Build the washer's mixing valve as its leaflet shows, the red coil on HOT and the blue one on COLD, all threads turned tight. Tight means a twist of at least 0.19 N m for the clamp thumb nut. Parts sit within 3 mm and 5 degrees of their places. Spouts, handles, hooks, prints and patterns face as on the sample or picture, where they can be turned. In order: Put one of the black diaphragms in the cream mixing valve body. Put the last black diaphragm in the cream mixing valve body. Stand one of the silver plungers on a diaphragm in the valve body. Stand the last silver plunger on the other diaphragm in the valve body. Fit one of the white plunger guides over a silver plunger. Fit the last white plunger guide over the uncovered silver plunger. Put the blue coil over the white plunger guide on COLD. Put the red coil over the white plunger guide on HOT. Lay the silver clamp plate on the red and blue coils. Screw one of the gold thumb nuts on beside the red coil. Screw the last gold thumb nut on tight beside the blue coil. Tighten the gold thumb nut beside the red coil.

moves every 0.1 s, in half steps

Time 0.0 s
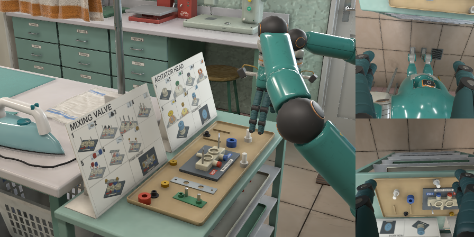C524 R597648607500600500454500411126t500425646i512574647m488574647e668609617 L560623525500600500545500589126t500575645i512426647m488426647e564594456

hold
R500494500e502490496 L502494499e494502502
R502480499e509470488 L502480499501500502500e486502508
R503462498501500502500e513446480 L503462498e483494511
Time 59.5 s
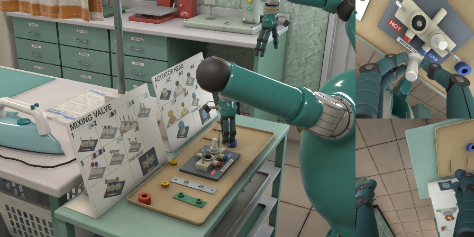C524 R594621699500600500439500420126t500425646i512574647m488574647e666579687 L541673596503600498477503597020t500519645i512482646m488481646e526593527

L412504491500422500500e501506476
L446522496500440500500
L478528499500462500500
L496524500500482500500
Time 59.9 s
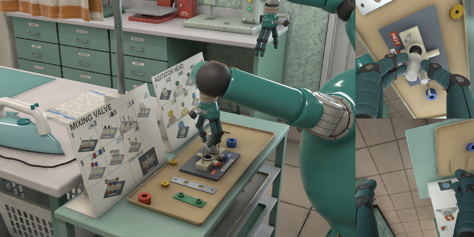C524 R594621699500600500439500420126t500425646i512574647m488574647e666579688 L529676595504600499437503578020t500519645i512482646m488481646e525595524

hold
L500500500500500502500
hold
hold
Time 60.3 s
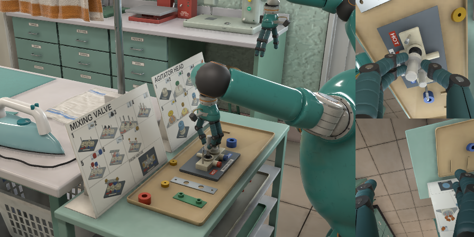C524 R594621699500600500439500420126t500425646i512574647m488574647e666579687 L529677595503600499435503576020t500519645i512482646m488481646e525596524

L498504502494502498500
L498510506490502496500
L498522504492500496500
L500530502
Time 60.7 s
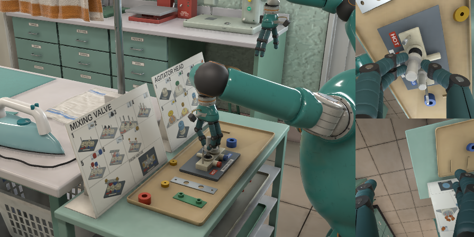C524 R594621699500600500439500420126t500425646i512574647m488574647e666579688 L528680596505600494435508576020t500519645i512482646m488481646e524597528

L500532500
L500524500
L500514500
hold
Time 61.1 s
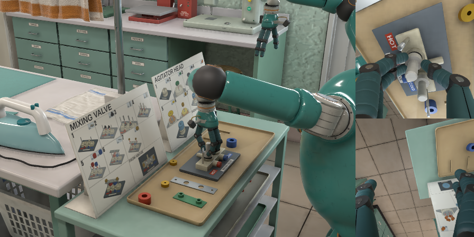C524 R594621699500600500439500420126t500425646i512574647m488574647e666579687 L528685596506600494435508576020t500519645i512482646m488481646e523599529

L500500500
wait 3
L500502500
L500504500
L500508500
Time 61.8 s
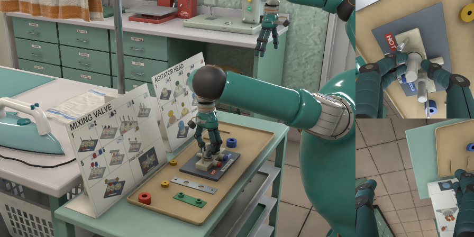C524 R594621699500600500439500420126t500425646i512574647m488574647e666579688 L528685596506600494435508576020t500519645i512482646m488481646e523599529

L500510500
hold
hold
hold
Lt500497499i500502499m500502499
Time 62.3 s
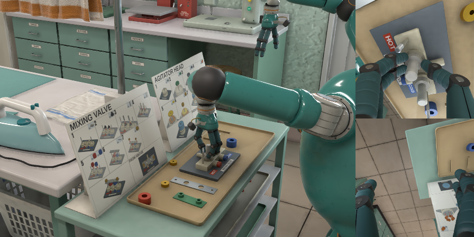C524 R594621699500600500439500420126t500425646i512574647m488574647e666579688 L528686596506600494435508576020t500519645i512482646m488481646e523600530

L500498500t500501500i500501500m500501500
L500496500t500502500i500498500m500498500
L500492500t500503500i500497500m500497500
L500474500t500503500i500496500m500495500
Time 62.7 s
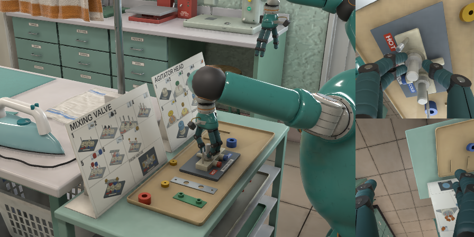C524 R594621699500600500439500420126t500425646i512574647m488574647e666579688 L528686596505600494435508576025t500521645i512480647m488480646e523600529

L502454504t500508500i500492500m500492500
L515436525t500510500i500490500m500491500
L531434547502498502500t500509500m500493500e511466536
L548468576t500505500e508476572
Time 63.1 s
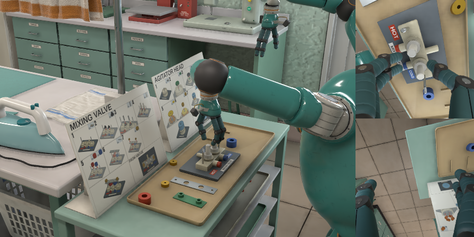C524 R594621699500600500439500420126t500425646i512574647m488574647e666579688 L531673601505600495435507576043t500531646i512470647m488471646e525594532

L561512596502498502500m500498500e507494602
L567536608502498502500
L567540606504498502500
L565544600504498502500
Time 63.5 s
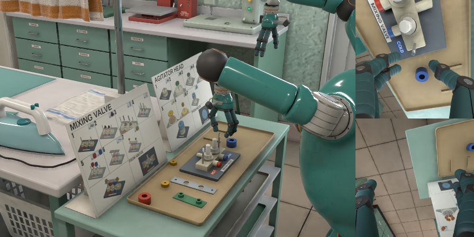C524 R594621699500600500439500420126t500425646i512574647m488574647e666579688 L545679622503600496434505575047t500532646i512469647m488469646e527595556

L559542594504498502500
L542542567
L521540535502498500500
L506526512
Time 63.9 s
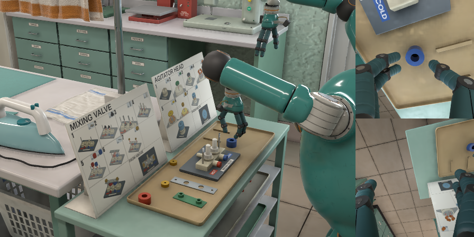C524 R594621700500600500439500420126t500425646i512574647m488574647e666579688 L554687637502600497433504574047t500532646i512469647m488469646e531602572

L502510502502500500500
L500500500
hold
L500502500
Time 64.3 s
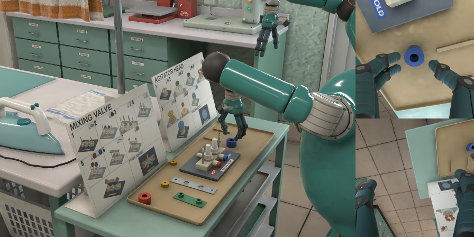C524 R594621699500600500439500420126t500425646i512574647m488574647e666579688 L554689637502600498433503574047t500532646i512469647m488469646e531602572

L500514500
L498526498
L498530498
L500528500
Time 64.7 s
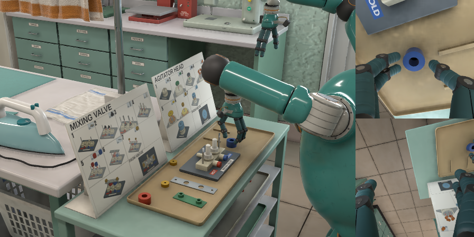C524 R594621699500600500439500420126t500425646i512574647m488574647e666579688 L554692637502600498433503574047t500532646i512469647m488469646e531605573

L500518500
hold
hold
hold
Lt500491500i500508500m500508500
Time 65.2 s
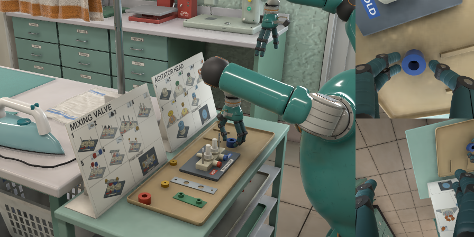C524 R594621699500600500439500420126t500425646i512574647m488574647e666579688 L554696637502600498433503574047t500532646i512469647m488469646e531606574

Lt500498500i500501500m500501500
Lt500494499i500504500m500504500
Lt500495500i500505500m500504500
Lt500495500i500505500
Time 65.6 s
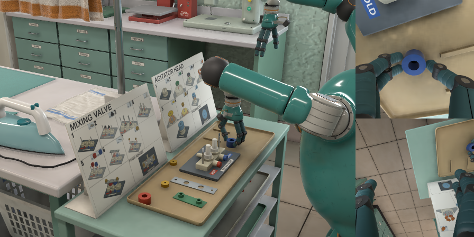C524 R594621699500600500439500420126t500425646i512574647m488574647e666579688 L554696637502600498433503574036t500526645i512473647m488474646e531606574

Lt500496500i500505500m500504500
Lt500498500i500501500m500501500
Lt500494498i500504499m500504499
Lt500490497i500507498m500507498
Lt500489496i500508497m500508497
L500488500t500489497i500509498m500509498
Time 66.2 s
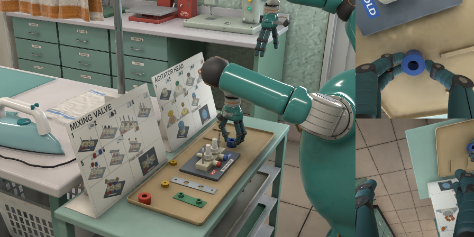C524 R594621699500600500439500420126t500425646i512574647m488574647e666579688 L554695637502600498433503574030t500523645i512476646m488476646e531606574

L500468500
L500440500i500508498
L500416498e509448484
L494402490500502500500
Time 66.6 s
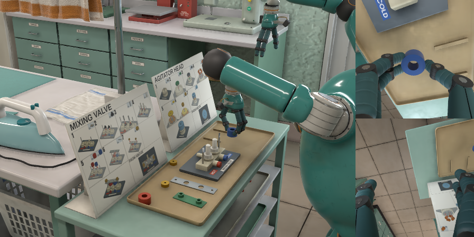C524 R594621699500600500439500420126t500425646i512574647m488574647e666579688 L554681637502600498433503574030t500523645i512476647m488476646e532599571

L483402471
L466424443500502500500
L447456416500504500500
L435486400
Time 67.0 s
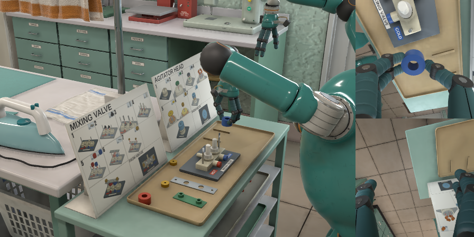C524 R594621699500600500439500420126t500425646i512574647m488574647e666579688 L545668623502600499435502576030t500523645i512476647m488476647e529591556

L431500396498502500500
L443512414e487504412
L468526447
L487526478
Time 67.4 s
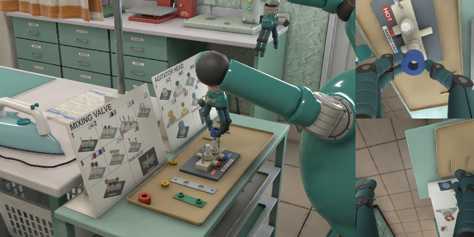C524 R594621699500600500439500420126t500425646i512574647m488574647e666579688 L535671608502600498435503576030t500523645i512476647m488476647e525592538

L494514494
hold
hold
L500502500
L500508502500500498500
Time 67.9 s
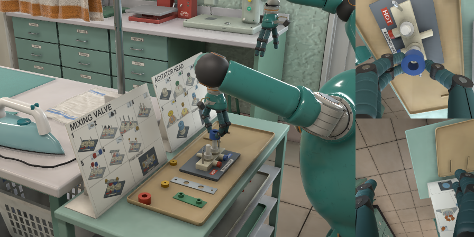C524 R594621699500600500439500420126t500425646i512574647m488574647e666579688 L535673607502600498435503576030t500523645i512476647m488476647e525593537

L498526502
L498542502
L500544500
L500534500
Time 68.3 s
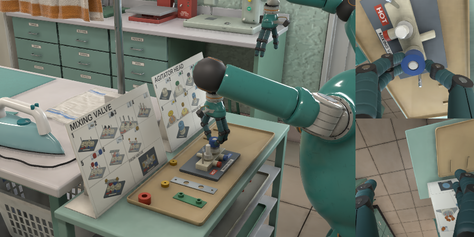C524 R594621699500600500439500420126t500425646i512574647m488574647e666579688 L535681608503600498435504576030t500523645i512476647m488476647e524597539

L500518500
L500506500
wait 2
Lt500495499i500504499m500504499
L500498500t500501500i500501500m500501500
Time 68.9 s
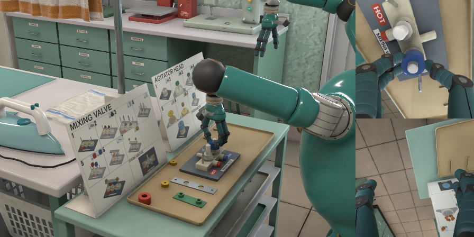C524 R594621699500600500439500420126t500425646i512574647m488574647e666579688 L535682608503600498435504576031t500524645i512476647m488476647e523598539

L500496500t500501500i500498500m500498500
L500490500t500502500i500497500m500497500
L500476500t500503500i500496500m500496500
L496458494502502500500t500507500i500493500m500493500
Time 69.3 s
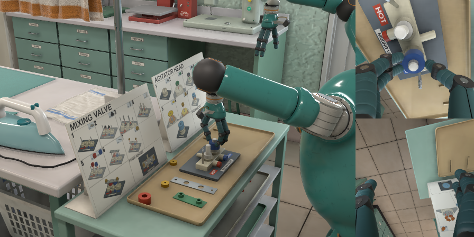C524 R594621699500600500439500420126t500425646i512574647m488574647e666579688 L535680608503600498435504576036t500526646i512474647m488473647e524597538

L479444473500508500500i500495500m500496500
L458442449500516500500m500497500
L438468428500526500500e509496420
L425500412500532500500e509510414
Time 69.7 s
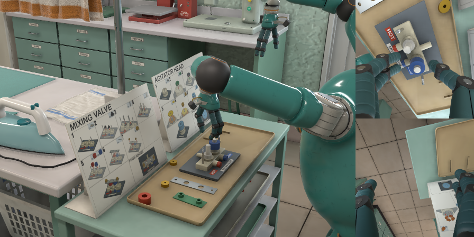C524 R594621699500600500439500420126t500425646i512574647m488574647e666579688 L528669601503600499442503581046t500532646i512469647m488469647e525594526

L419518403498538500500e511516414
L419524403498542502500e513520422
L417520403500546502500
L419518403500546502500
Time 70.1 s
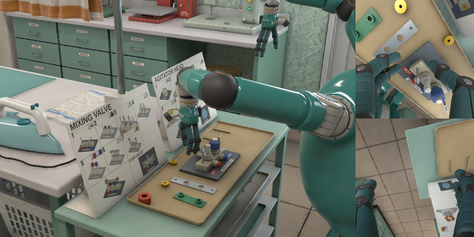C524 R594621699500600500439500420126t500425646i512574647m488574647e666579688 L509673578502600498471503596047t500533646i512469647m488468647e528598508

L417520403498548502500
L419520405498548502500
L419520405500544502500
L419520405500542500500
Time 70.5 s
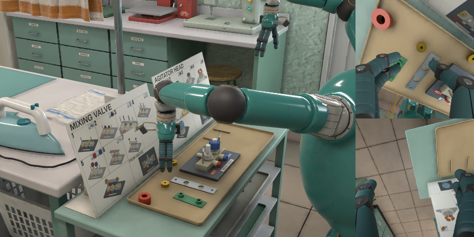C524 R594621699500600500439500420126t500425646i512574647m488574647e666579688 L494677559501600497501503600047t500533646i512469647m488468647e532602497

L425528412498540500500e507510482
L434536424500534502500e502508492
L458544451500524502500
L483542479500512502500
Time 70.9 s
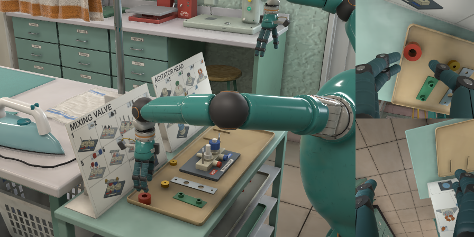C524 R594621699500600500439500420126t500425646i512574647m488574647e666579688 L478685541500600498528502596047t500533646i512469647m488468647e532605495

L496528496
hold
hold
hold
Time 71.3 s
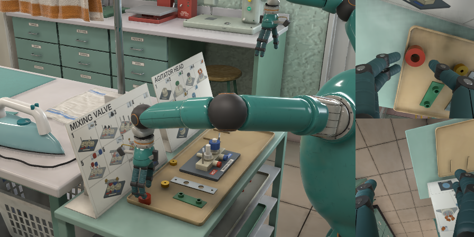C524 R594621699500600500439500420126t500425646i512574647m488574647e666579688 L477689540499600497530503595047t500533646i512469647m488468647e532606495

L500514502
L500528504500502498500
L500534504
L498528502
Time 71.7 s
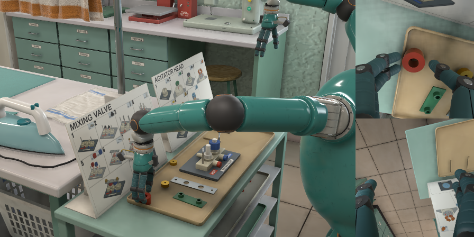C524 R594621699500600500439500420126t500425646i512574647m488574647e666579688 L477694541500600497531502595047t500533646i512469647m488468647e531608497

L500516500
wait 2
L500500500
Lt500495500i500505500m500504500
Lt500488500i500512500m500512500
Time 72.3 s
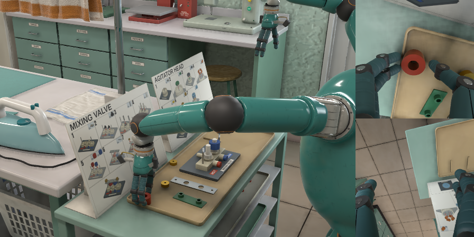C524 R594621699500600500439500420126t500425646i512574647m488574647e666579688 L477695541500600497531502595046t500532646i512469647m488469647e530608497

Lt500496499i500503499m500503499
Lt500492498i500506499m500508499
Lt500490496i500507497m500510497
Li500508498
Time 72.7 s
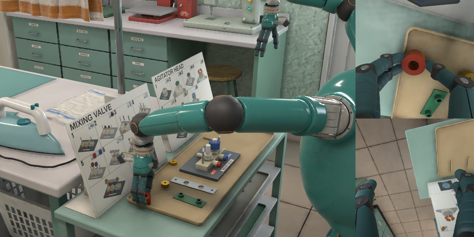C524 R594621699500600500439500420126t500425646i512574647m488574647e666579688 L477695540500600497531503595033t500524645i512476646m488472647e530608497

L502498502t500491497i500508498m500511497
L502480502
L508460508502496500500t500492498m500512497
L525440529502488500500t500491498i500509498m500507499
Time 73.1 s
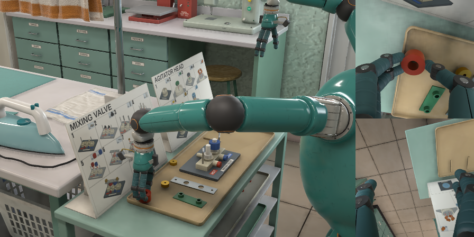C524 R594621699500600500439500420126t500425646i512574647m488574647e666579688 L478691541500600498530502595031t500524644i512476646m488476646e531607496

L546436550500478500500t500493498i500508498m500504499
L566444570500468500500t500491498i500508498m500505500
L577458583500460500500m500505499
L583464591500452498500t500490497i500509498m500506499e491478528
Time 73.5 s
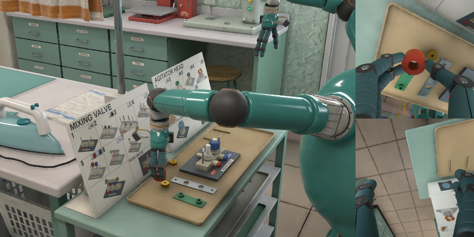C524 R594621699500600500439500420126t500425646i512574647m488574647e666579688 L491680555500600498508502600031t500524645i512476646m488476646e532603496

L583466593500448498500e487476540
L583466593500448498500e485480546
L583468591500448498500e484478552
L583466591500448500500
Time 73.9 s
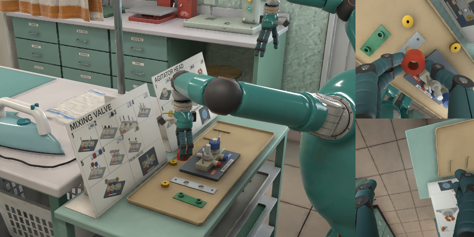C524 R594621699500600500439500420126t500425646i512574647m488574647e666579687 L509672575501600498471502596031t500524645i512476647m488476646e529598506

L583468589500450500500
L581476587502454498500
L572488578502460498500
L546512552500470498500e492490554
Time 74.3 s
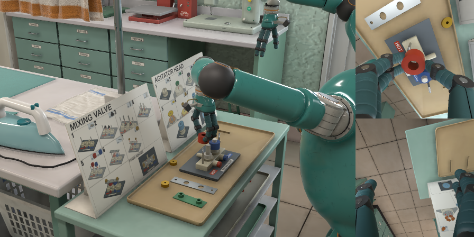C524 R594621699500600500439500420126t500425646i512574647m488574647e666578687 L526668593502600498441502581031t500523645i512476647m488476646e526594520

L519530523500482500500e495500530
L504526506e496506508
L500508500e500500500
L500504498
